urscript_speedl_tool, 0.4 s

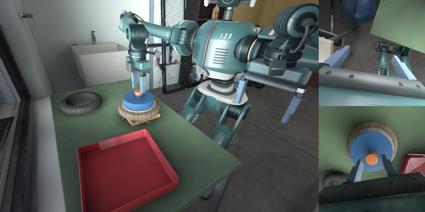R -78 276 607, 0 100 1, 65 1 -76, 49. L 284 216 365, 2 100 0, -64 1 77, 110. Base. Camera 412, 2 52 86, 100 -3 0

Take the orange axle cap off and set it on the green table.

speedl(in_tool([0.001, 0.000, 0.026, 0.00, 0.00, 0.00]), a=5) # right
rq_move(149) # right
speedl(in_tool([0.000, 0.000, 0.000, 0.00, 0.00, 0.00]), a=5) # left
rq_move(0) # left
set_base([0.000, 0.000, 0.000])
